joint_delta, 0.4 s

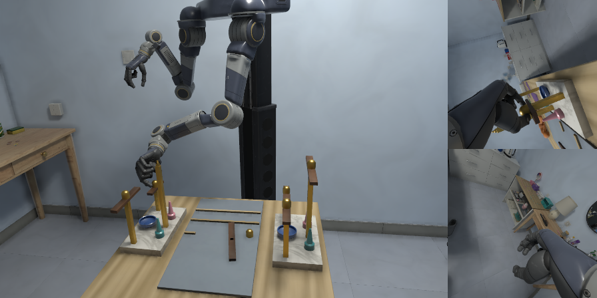R joints 86 31 -46 135 48 -113 -2, 331 -331 393, 0 0 -100, 100 0 0, 30, tips 15 24 125, 24 70 126, 7 69 125, -10 40 66, -21 39 59. L joints 9 26 -74 57 -39 -93 41, 486 196 127, 0 90 -43, -100 0 0, 8, tips 15 -30 124, 16 -62 125, 6 -44 74, -10 -40 65, -21 -39 59. Torso joints 740. Base. Camera 802 1185 605, -49 -80 -34, -84 54 -5

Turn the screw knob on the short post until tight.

R501500500501501499500499i500500500m500500500r500500500l499500500 L581468447551451543468492t504468487i506531485m500500495r500500496l501500497 B500500500
